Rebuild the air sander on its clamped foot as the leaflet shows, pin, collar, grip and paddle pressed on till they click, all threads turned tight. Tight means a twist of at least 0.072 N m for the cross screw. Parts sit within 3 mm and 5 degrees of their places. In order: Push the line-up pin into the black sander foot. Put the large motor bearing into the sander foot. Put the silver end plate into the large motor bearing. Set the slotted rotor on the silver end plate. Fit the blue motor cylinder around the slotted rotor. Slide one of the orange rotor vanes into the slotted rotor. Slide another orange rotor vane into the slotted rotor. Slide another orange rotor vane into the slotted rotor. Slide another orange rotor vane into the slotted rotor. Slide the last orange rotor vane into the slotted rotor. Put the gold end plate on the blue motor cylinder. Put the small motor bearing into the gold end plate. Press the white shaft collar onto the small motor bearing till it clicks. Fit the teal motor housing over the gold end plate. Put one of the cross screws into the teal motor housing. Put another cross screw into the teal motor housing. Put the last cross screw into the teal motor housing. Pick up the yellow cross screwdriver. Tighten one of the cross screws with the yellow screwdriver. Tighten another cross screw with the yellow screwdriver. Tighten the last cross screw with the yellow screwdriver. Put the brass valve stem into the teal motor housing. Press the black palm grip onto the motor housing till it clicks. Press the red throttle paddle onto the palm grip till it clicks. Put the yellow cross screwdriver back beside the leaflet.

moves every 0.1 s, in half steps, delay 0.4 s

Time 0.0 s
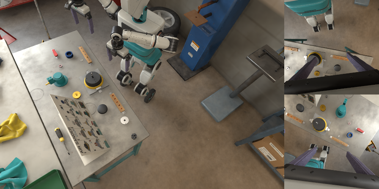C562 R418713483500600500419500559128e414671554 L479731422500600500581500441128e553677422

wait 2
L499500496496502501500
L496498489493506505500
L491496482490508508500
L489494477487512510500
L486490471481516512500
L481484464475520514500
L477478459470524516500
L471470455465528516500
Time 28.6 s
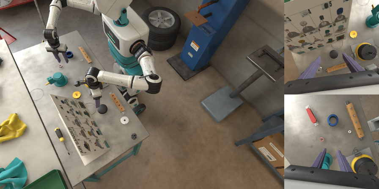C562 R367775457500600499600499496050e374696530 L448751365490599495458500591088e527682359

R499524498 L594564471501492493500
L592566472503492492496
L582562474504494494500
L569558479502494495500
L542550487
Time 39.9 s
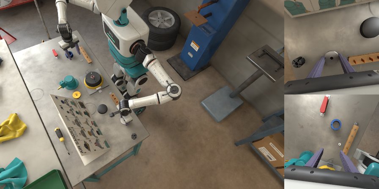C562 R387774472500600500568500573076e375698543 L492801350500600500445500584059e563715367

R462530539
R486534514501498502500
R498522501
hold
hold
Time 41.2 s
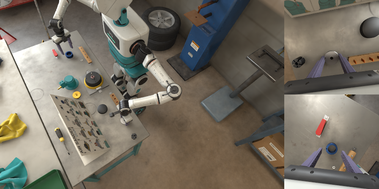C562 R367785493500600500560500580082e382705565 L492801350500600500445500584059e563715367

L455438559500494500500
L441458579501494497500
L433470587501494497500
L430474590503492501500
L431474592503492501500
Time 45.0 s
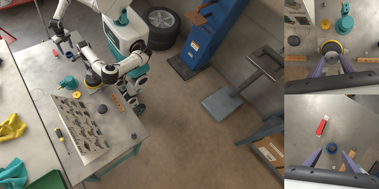C562 R367785493500600500560500580082e382705565 L427769430500600500430500571059e472687372

L500510500
L500510500
L500508500
L501506502
L501506502
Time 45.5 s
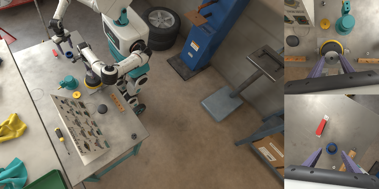C562 R367785493500600500560500580082e382705565 L427772430500600500430500571059e472688372

L500506500
L500504500
L500504500
L500506500
L499510498
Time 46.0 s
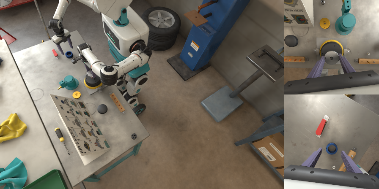C562 R367785493500600500560500580082e382705565 L427774430500600500430500571059e471689372

L499512498
L500510500
L501510502500498500500
L501510502
L500510500
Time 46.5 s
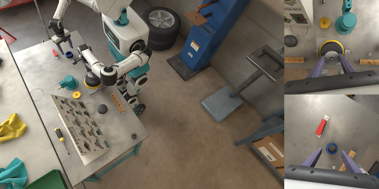C562 R367785493500600500560500580082e382705565 L427776430500600500430500571059e471690372

L499512498
L500512500
L502510499
L502510499
L500510500
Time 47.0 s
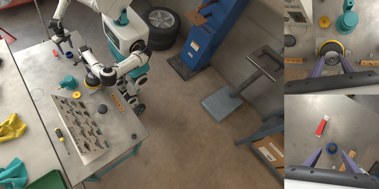C562 R367785493500600500560500580082e382705565 L427779430500600500429500571059e470692372

L500510500
L500512500
L500512500500498500500
L500510500
L500510500
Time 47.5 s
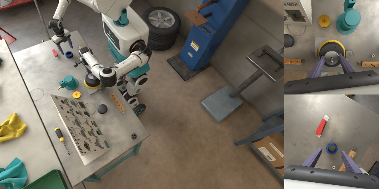C562 R367785493500600500560500580082e382705565 L427782430500600500429500570059e470693372

hold
L500502500
L500502500
hold
L500502500500500500511
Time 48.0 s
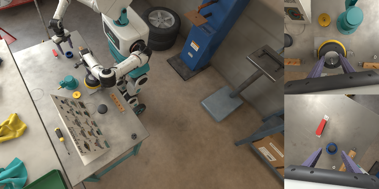C562 R367785493500600500560500580082e382705565 L427785430500600500428500570059e469695372

hold
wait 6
L500480500
L500456500
L500430500
L504414494500498500500
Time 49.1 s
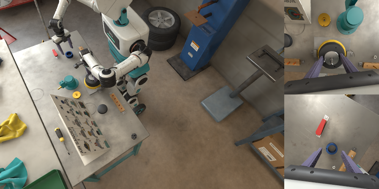C562 R367785493500600500560500580082e382705565 L427785430500600500428500570070e469695372

L523424467500490500500e550458480
L545446441500482500497e575470461
L561478420501474497500e592492450
L568504411501470497500
L571516407499470498500
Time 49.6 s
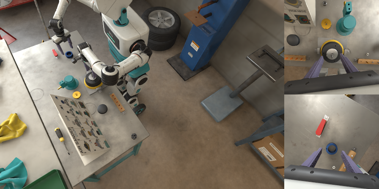C562 R367785493500600500560500580082e382705565 L428769429499600500427500569070e473688372

L571516407497470499500
L571516407497470499500
L571516407499470498500
L571514407499470498500
L570514405499470498497e610538506
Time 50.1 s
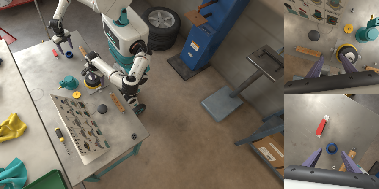C562 R367785493500600500560500580082e382705565 L445766406499600501412499548067e499687359

L570516405499470498500e609538515
L570516405497470499500
L570516405497470497500
L570516405497470497500
L572516405497470499500
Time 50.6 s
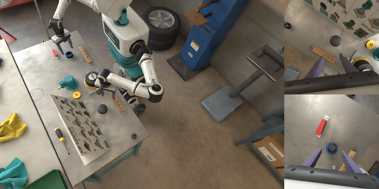C562 R367785493500600500560500580082e382705565 L464770380499600501402499521067e533698355

L572514405497470499500
L571514403499470498497
L569516404499470498500
L570516405497470499500
L571514407497472499496e514514514
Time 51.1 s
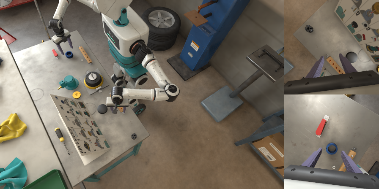C562 R367785493500600500560500580082e382705565 L484775355499600501400499492064e557710363

L565516414497474499500e507510506
L553520427497476499500e503504503
L533528454e500502500
L512532482497496499500e497502499
L500520496
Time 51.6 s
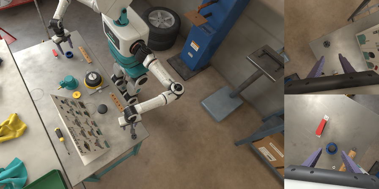C562 R367785493500600500560500580082e382705565 L503779329499600501406500465060e566715369

L499506498
hold
hold
hold
hold
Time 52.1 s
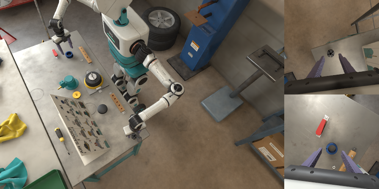C562 R367785493500600500560500580082e382705565 L509785321500600500410500457060e566716369

hold
L502516499500498500500
L504534499
L506544498
L504548500500498500500
L503544501
L502534499
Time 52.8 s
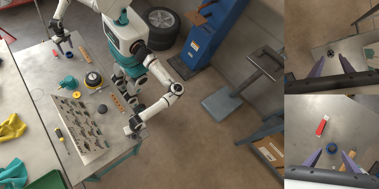C562 R367785493500600500560500580082e382705565 L509787321500600500410500456060e567716369

L500518500
hold
hold
hold
L499500498500500500460
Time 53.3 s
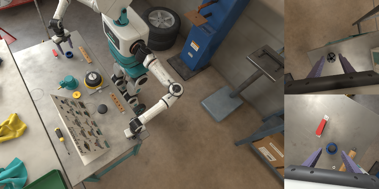C562 R367785493500600500560500580082e382705565 L510798321500600500411500455060e566715369

L499500498500500500460
L500500500500500500460
hold
L500500500500500500460
L500500500500500500490
L500500500500500500490
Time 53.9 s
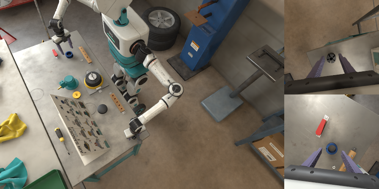C562 R367785493500600500560500580082e382705565 L510799321500600500411500455056e566715369

L500500500500500500490
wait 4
L497480503
L490464513
L471462540499502498500
L451466565501504497500
L438470581502506499500e491502495
L432472588501506502500
